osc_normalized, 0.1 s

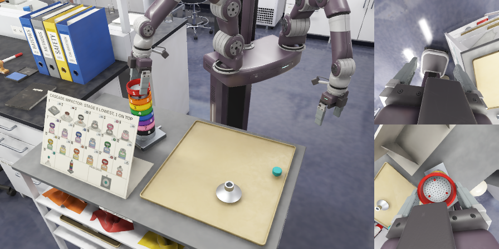R 57 -604 267, -1 -24 -97, -100 1 1, 90. L 449 35 107, 0 0 -100, 0 -100 0, 94. Base. Camera 1050 -918 877, -70 36 -62, 49 87 -4

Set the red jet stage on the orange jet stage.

[0.000, -0.001, -0.031, 0.000, 0.000, 0.000, -0.72, 0.000, 0.000, 0.000, 0.000, 0.000, 0.000, -1.00, 0.000, 0.000, 0.000]
